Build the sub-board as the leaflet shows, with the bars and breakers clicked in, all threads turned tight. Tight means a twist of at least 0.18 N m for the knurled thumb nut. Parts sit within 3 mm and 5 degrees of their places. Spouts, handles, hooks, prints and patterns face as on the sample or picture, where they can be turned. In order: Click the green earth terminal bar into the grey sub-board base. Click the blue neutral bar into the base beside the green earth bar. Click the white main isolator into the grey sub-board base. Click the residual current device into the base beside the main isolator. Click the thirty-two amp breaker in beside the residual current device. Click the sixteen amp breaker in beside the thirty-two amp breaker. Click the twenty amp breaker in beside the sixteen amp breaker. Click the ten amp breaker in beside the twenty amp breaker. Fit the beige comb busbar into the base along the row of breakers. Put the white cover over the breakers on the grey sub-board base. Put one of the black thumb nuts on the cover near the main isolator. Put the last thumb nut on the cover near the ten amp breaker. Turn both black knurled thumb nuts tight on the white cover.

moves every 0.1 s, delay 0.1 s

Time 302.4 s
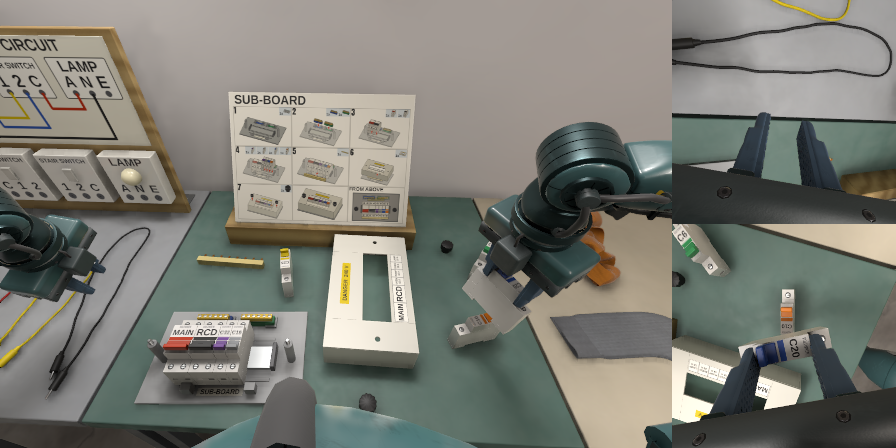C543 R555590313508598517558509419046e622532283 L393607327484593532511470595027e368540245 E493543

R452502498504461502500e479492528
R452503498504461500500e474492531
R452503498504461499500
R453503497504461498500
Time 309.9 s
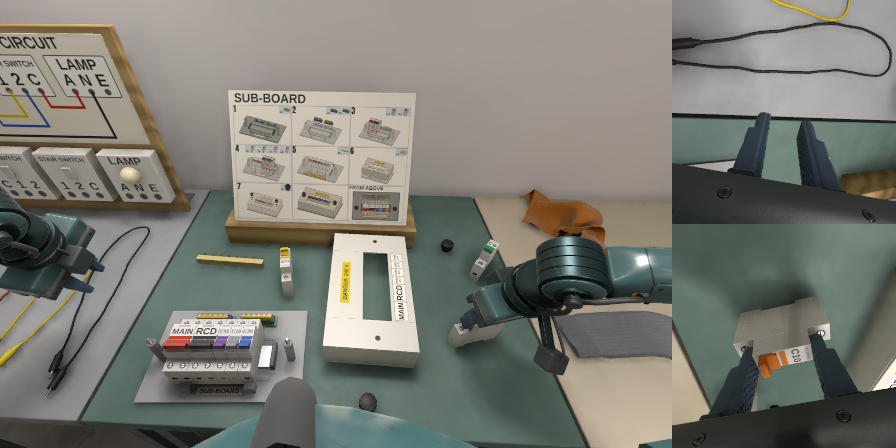C543 R561620318492596527403499476047e628540272 L393606327484593532511470595027e368539245 E493543

R500501500500500500490
R500501500500500500490
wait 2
R500488500500501500500
R498474500500502500500
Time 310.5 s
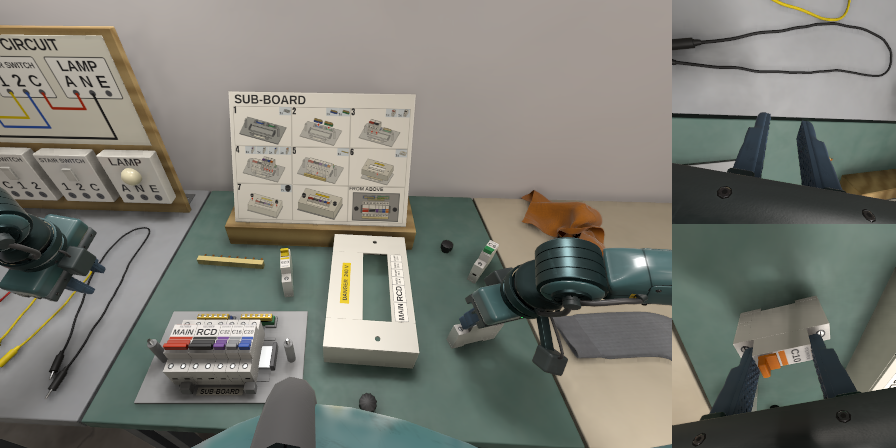C543 R561619318492596527403499476046e628540272 L393606327484593532511470595027e368539245 E493543

R487461499499508500500
R473456497498515501500
R457459496498523504500
R444468494499530507500e463479557
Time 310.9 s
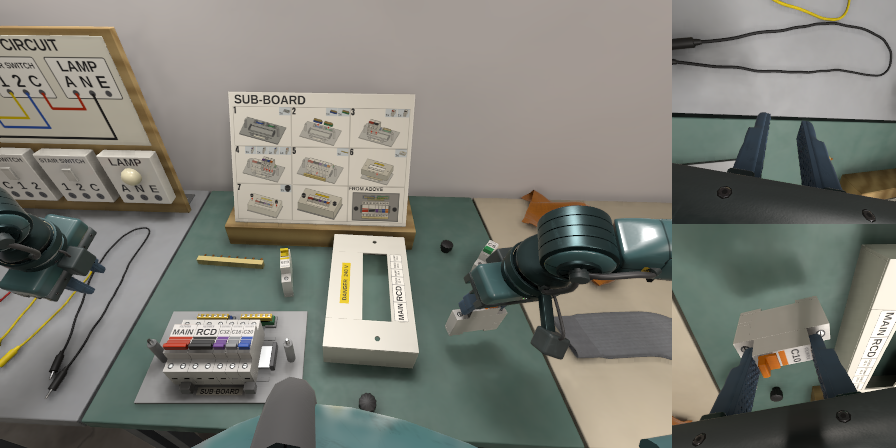C543 R554604317496596526400498491046e624535280 L393606327484593532511470595027e368539245 E493543

R436477493498534511500e455480559
R433483493498536515500
R431488493497536517500
R430491493495536516500
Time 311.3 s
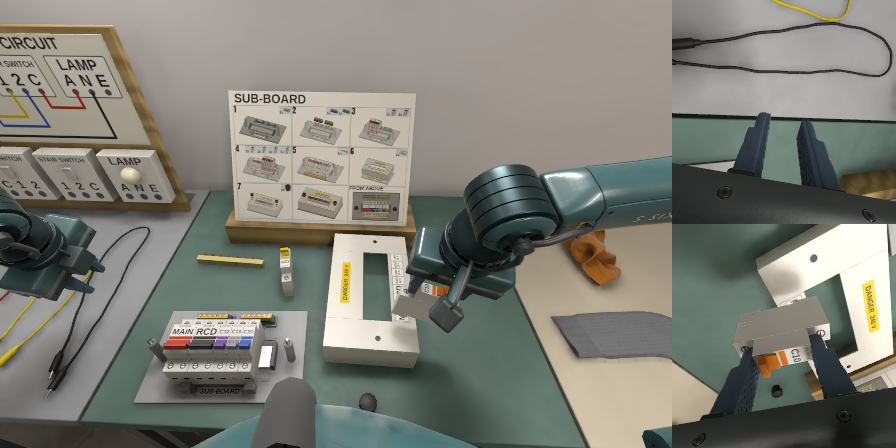C543 R524594313491596526412480544046e603529303 L393606327484593532511470595027e368539245 E493543

R430493493493537513500e434499539
R432494493492538509500e427496532
R434497492491538503500
R438500491490538496500
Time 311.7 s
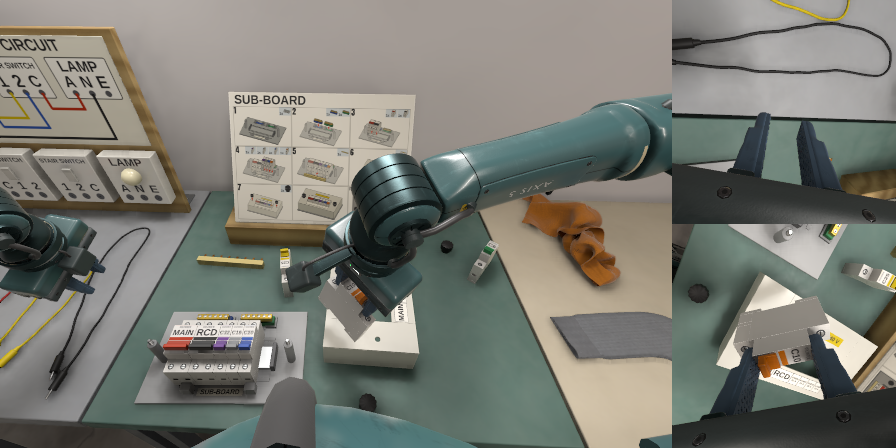C543 R500592310491597521444478580046e573528316 L393606327484593532511470595027e368539245 E493543

R443506491490536489500
R450513491491532483500
R462526493493525483500
R475537495496517485500
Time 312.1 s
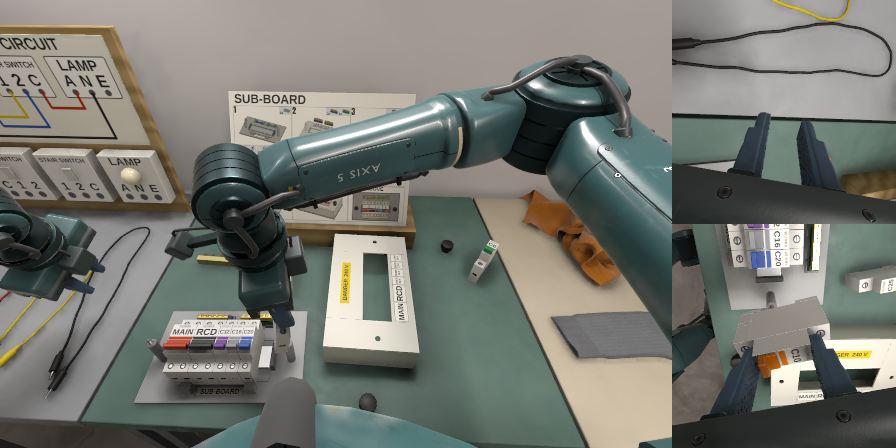C543 R478595306517598506487497599046e538532316 L393606327484593532511470595027e368539245 E493543

R488538498498509492500
R496532500
R500518501
hold
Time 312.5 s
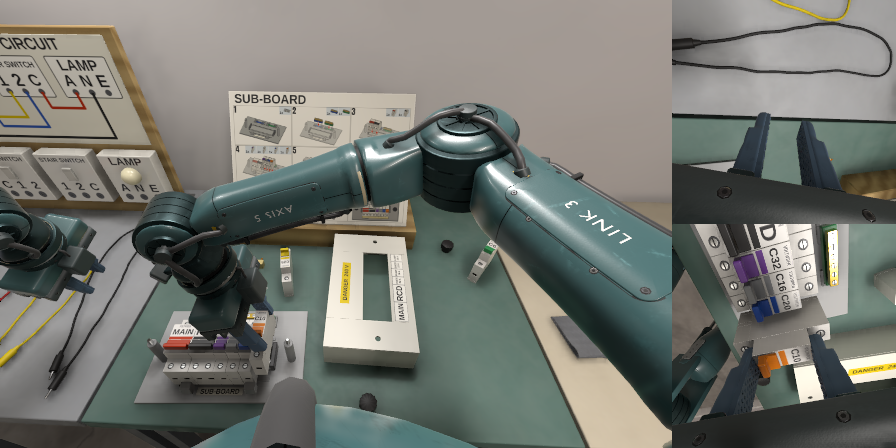C543 R473610305527596500499500600046e530540314 L393606327484593532511470595027e368539245 E493543

R500500500
hold
R500501501
R497505501
R494510501
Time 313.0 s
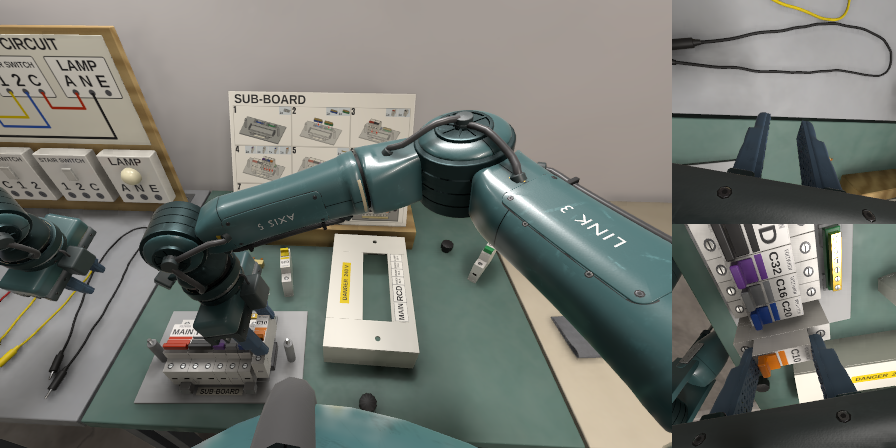C543 R473610305527596500499500600046e530540314 L393606327484593532511470595027e368539245 E493543

R494514500
R497514500
R500515500
R500515499
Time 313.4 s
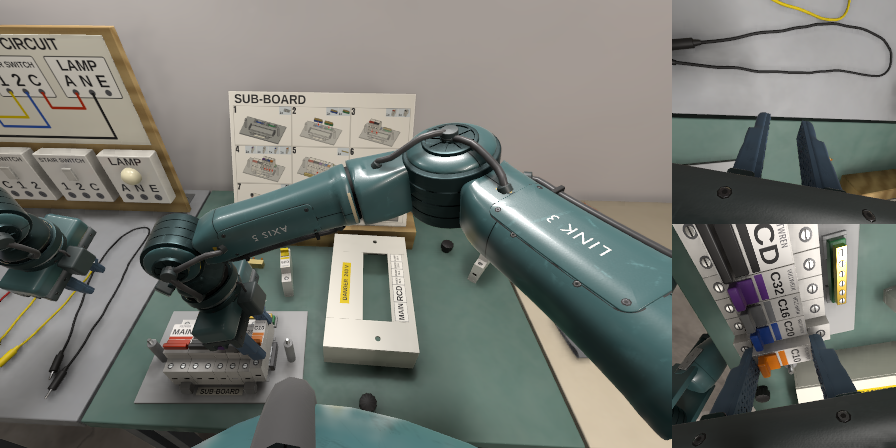C543 R471616305527596500499500600046e528544313 L393606327484593532511470595027e368539245 E493543

R499514499
R499517499
R499518499
hold
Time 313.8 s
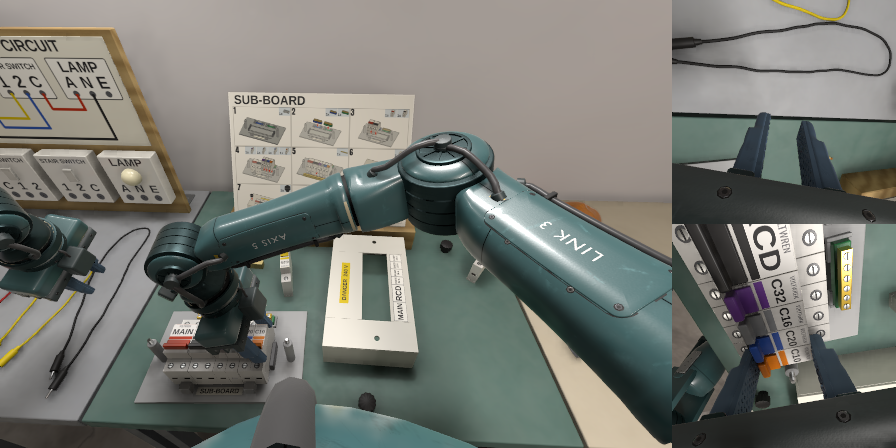C543 R470618306527596500499500600046e526545314 L393606328483593532511470595027e368539246 E493543

hold
hold
R499513499
R500508500500500501512
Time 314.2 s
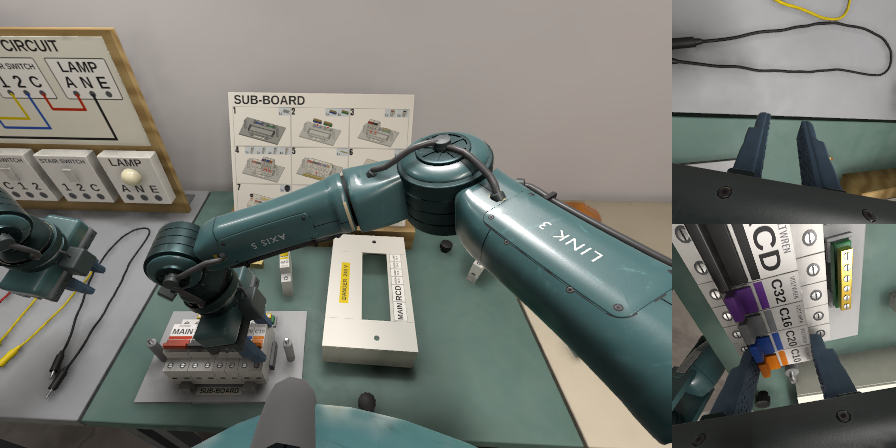C543 R470618306527596500499500600046e527545313 L393606328483593532511470595027e368539246 E493543

R500505500
R500499500
hold
hold
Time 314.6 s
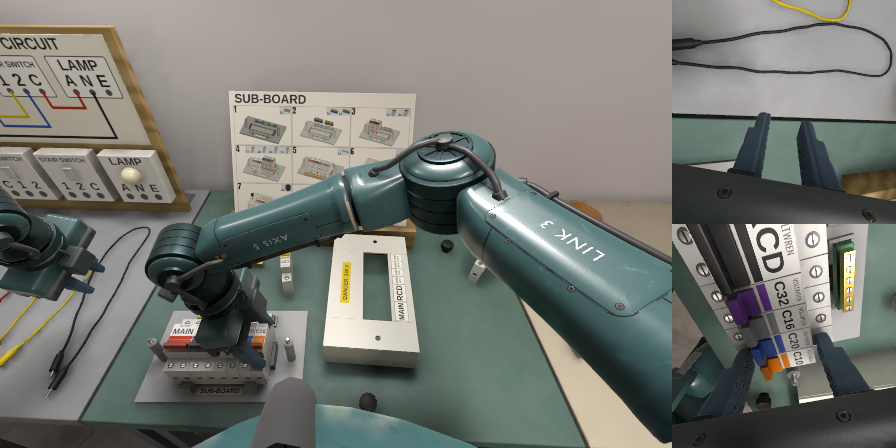C543 R471618305527596500499500600058e528544313 L393606327484593532511470595027e368539245 E493543

hold
hold
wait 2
R500488500 L507503509498499501500
R502475501501500501500 L515506519497499502500
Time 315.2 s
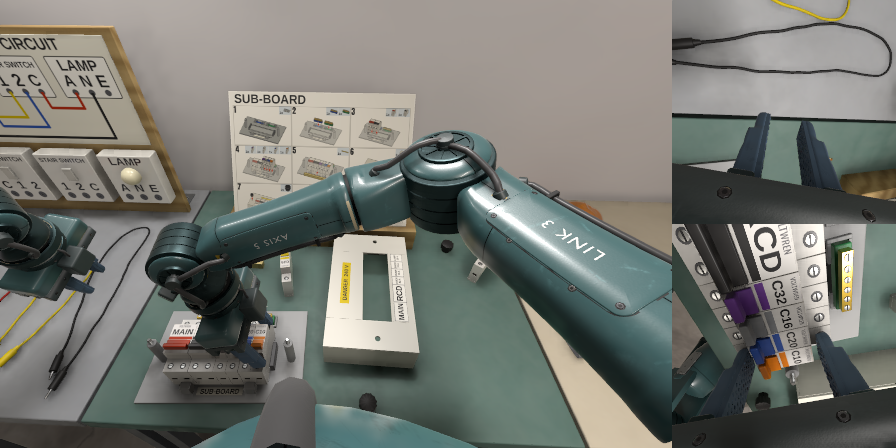C543 R471618305527596500499500600058e528544313 L393606328483594531510470595027e369539247 E493543

R508465504504503505500 L526509533496500502500
R517464506507508510522 L533512542495500502500
R530469510510514517500 L538514547494499503500
R542479514512520521500 L538515547492498505500
